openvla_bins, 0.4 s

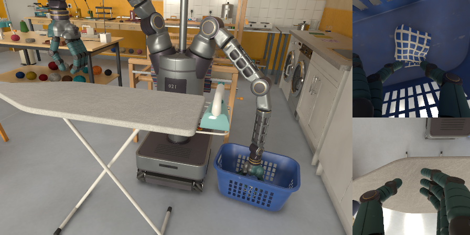R -565 -270 1262, -2 89 46, 97 13 -20, 60, tips 0 -45 232, 37 42 235, 0 43 235, -37 43 235. L 560 529 1792, 2 90 43, 78 26 -57, 57, tips 0 44 232, 37 -161 210, 0 -41 234, -37 -164 206. Camera 1340, 3 -89 -46

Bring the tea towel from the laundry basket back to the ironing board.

128 128 128 128 128 128 75 128 128 128 128 128 128 128 128 128 128 128 128 129 137 142 129 137 136 73 128 128 128 128 128 128 128 128 128 128 128 128
